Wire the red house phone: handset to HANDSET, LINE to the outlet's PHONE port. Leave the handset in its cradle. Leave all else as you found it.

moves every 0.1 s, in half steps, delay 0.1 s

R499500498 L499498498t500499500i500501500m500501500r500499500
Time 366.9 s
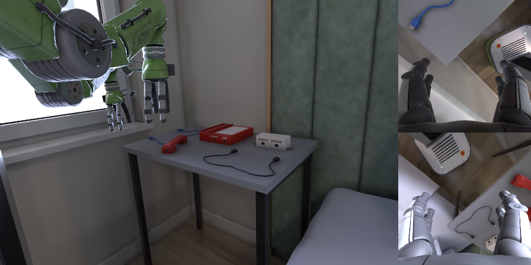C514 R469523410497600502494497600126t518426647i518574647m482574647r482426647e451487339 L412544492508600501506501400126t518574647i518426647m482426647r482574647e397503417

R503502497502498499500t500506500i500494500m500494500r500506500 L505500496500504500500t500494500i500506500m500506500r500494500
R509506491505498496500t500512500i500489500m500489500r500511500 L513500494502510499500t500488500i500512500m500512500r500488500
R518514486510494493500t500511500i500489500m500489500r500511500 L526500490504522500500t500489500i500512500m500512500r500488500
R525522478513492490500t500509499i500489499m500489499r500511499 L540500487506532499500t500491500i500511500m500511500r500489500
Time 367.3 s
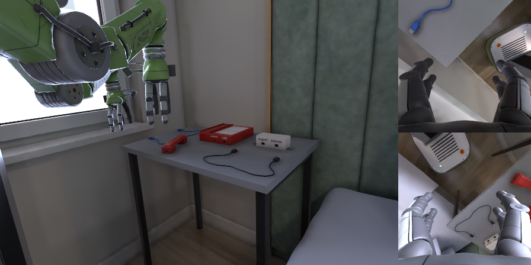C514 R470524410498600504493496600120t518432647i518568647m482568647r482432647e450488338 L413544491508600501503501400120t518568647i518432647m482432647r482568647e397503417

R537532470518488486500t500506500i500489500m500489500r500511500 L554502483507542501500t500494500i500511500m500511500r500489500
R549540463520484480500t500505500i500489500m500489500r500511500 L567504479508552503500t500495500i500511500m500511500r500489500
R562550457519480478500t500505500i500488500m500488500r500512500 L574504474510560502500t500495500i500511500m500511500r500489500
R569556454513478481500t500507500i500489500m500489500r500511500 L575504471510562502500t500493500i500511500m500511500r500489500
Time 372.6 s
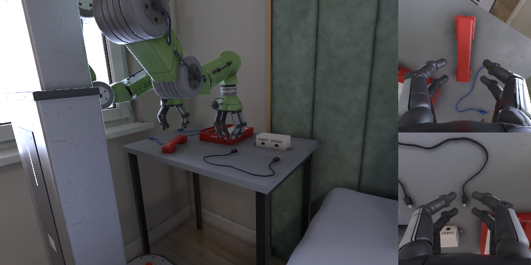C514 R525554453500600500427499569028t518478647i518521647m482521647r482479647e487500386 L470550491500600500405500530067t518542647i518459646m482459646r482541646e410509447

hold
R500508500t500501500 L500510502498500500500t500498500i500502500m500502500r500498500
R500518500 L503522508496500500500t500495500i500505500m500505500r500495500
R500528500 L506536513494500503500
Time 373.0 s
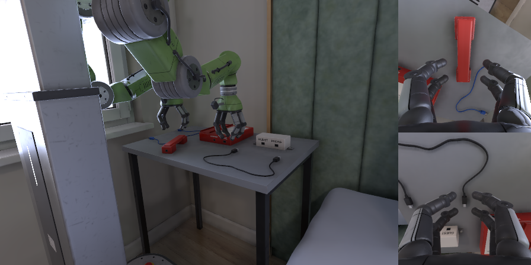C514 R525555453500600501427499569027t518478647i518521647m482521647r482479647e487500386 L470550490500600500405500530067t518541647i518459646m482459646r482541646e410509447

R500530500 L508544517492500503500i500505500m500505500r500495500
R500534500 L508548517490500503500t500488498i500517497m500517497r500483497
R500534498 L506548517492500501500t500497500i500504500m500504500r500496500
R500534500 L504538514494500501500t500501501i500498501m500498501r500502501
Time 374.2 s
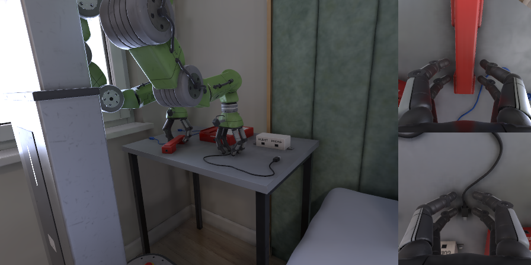C514 R526569453500600500427500569027t518479647i518522646m482522647r482479647e487505386 L472566496497599490405500531056t518536647i518464647m482464647r482536647e416513452

Rt500505500r500505500 Lt500495500i500505500m500505500r500495500
Rt500505500i500495500m500495500r500505500 Lt500495500i500505500m500506500r500495500
Rt500505500i500495500m500495500r500505500 Lt500495500i500505500m500506500r500495500
R498502498t500505500i500495500m500495500r500505500 Lt500495500i500505500m500506500r500495500
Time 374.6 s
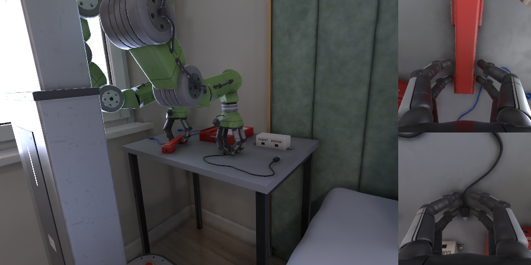C514 R526569453500600500427500569016t518485647i518517646m482516647r482484647e487505386 L472566496497599490405500530044t518530647i518470647m482470647r482531647e416513452

Rt500505500i500495500m500495500r500505500 Lt500495500i500506500m500501500r500499500
Rt500505500i500495500m500499500r500501500 Lt500495500i500506500r500500499
Rt500505500i500495500m500500499 Lt500495500i500506500
Rt500505500i500495500m500500499r500500499 Lt500500499i500506500m500501499
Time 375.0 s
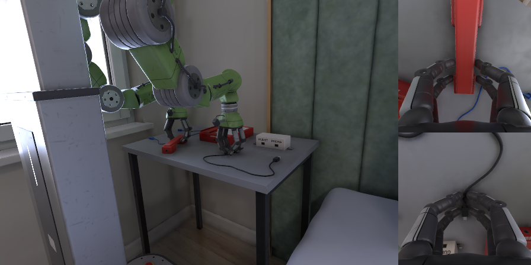C514 R526569453501600500427500569006t518490647i518512647m482514647r482486647e487505386 L472566496497599490405500531033t518525647i518475647m482470647r482530647e416513452

Rt500505500i500495500 Lt500494498i500509497m500511497r500490498
Rt500506500i500495500 Lt500481493i500526489m500529490r500472491
Rt500507499i500494499 Lt500470486i500539478m500542480r500457481
Ri500493499 Lt500467484i500543474m500545476r500454477
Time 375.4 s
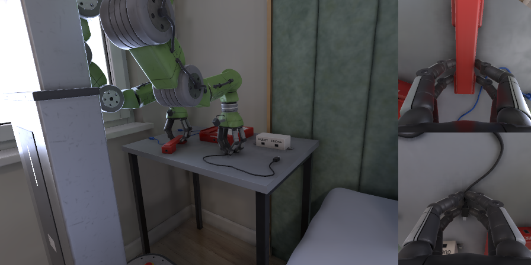C514 R526569453500600500427500569000t518494648i518509648m482515646r482485646e487505387 L472566496497599490405500530029t518523646i518479646m482473646r482529646e416513452

Rt500504498i500492498 Lm500545476
Rt500515492i500481490m500484493r500516493
Rt500526484i500466477m500468482r500532482 Lt500469485
Rt500534476i500456464m500458471r500542471
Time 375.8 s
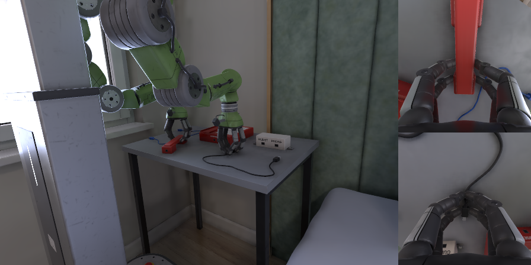C514 R526569453500600500427500569000t518495648i518507648m482514646r482487646e487505387 L472566496497599490405500530027t518522646i518479646m482473646r482528646e416513452

Rm500459472r500540472
Rt500531478i500458466r500539473
hold
Rm500460473
hold
R498500498 L498496498
R498490498 L498488498
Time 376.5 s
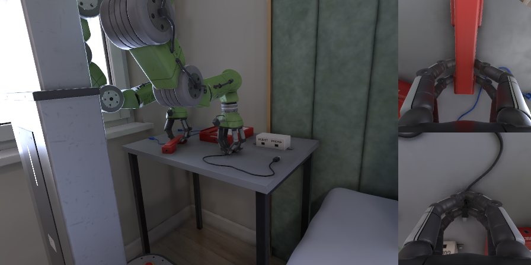C514 R526569453500600500427500569000t518497646i518506647m482513645r482489645e487505387 L472566496497600490405500531027t518522646i518479646m482473646r482528646e416513452

R498476496i500457466 L498476498
R493456495500492500500 L497466494500494500500
R487446491500482500500 L495460489500486500500
R474460485500464500500 L492470483500478500500
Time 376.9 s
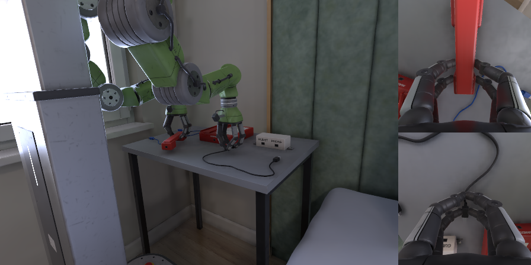C514 R525563453500600500425500566000t518497646i518507647m482513645r482489645e487504386 L472561495498600491404500528027t518522646i518479646m482473646r482528646e416512452

R463480478498448500500 L490484479500470500500
R457494475498438498500 L489494475500466500500
R457498473498436498500 L489498475500464500500
R455500473498434500500 L489500475500464500500
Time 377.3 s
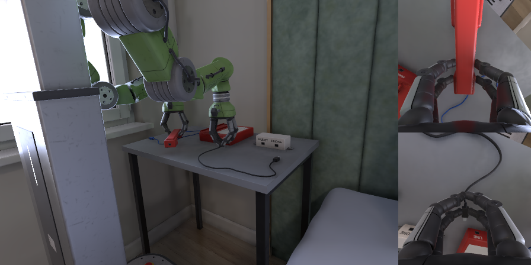C514 R519559449501600500408501539000t518497646i518507647m482513645r482489645e484501381 L470557492500600491400500509027t518522646i518479646m482473646r482528646e413510449

R455500473498434500500 L489500473500464500500
R455500473498436500500 L489498473500464500500
R455500473498436500500 L487498473498464500500e478500482
R457498473498436500500 L487498475498464500500e478502482
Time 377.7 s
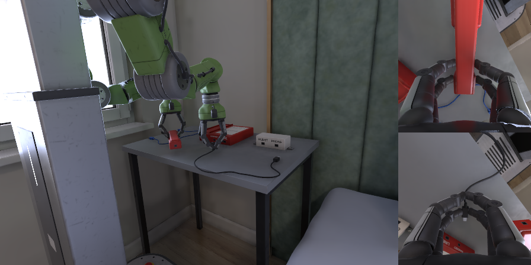C514 R510559443502600499400502493000t518497646i518507647m482513645r482489645e481499372 L468558487502600491401500483027t518522646i518479646m482473646r482528646e408509445

R457500475496436500500 L489500475498464500500
R457504479496442502500 L489498475498462500500
R458510487498450502500 L489498475500464498500
R462524498498466502500 L489502475500466498500
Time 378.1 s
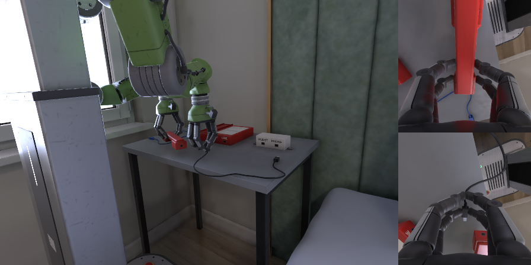C514 R501559439503600498413501450000t518497646i518507647m482513645r482489645e480496366 L466558482504600491409500458027t518522646i518479646m482473646r482528646e403508441

R467536512500480500500 L489508477498468500500
R476534517500490500500 L492522483498476500500
R486524516 L495534489498484498500
R493514509 L497536494498492498500
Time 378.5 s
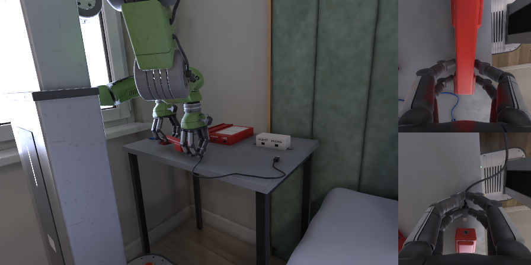C514 R494566440503600497424500435000t518497646i518507647m482513645r482489645e482498366 L464561477506599492422500438027t518522646i518479646m482473646r482528646e398507438

L498528498500496500500
L498514500
L500504498
hold
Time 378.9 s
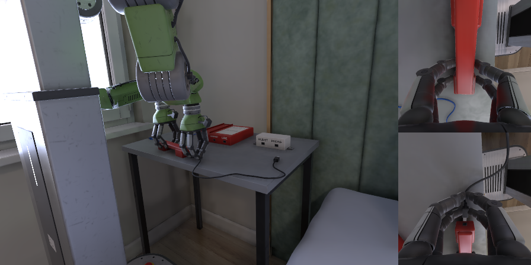C514 R493567441503600497424500435000t518498646i518507647m482513645r482489645e482499367 L464566476507599492424500435027t518522646i518479646m482473646r482528646e397509437

hold
R496500504500498500500
R495500509500494500500
R493500513500492500500
R493500513500490502500
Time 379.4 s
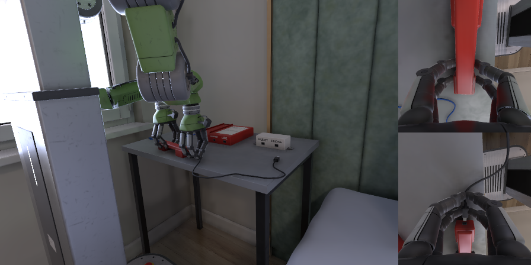C514 R493568442503600497425500434000t518498646i518507647m482513645r482489645e482499367 L464566476507599492424500435027t518522646i518479646m482473646r482528646e397509437

R491500511
R491500509
R493498509502500502500
R493498509504500504500
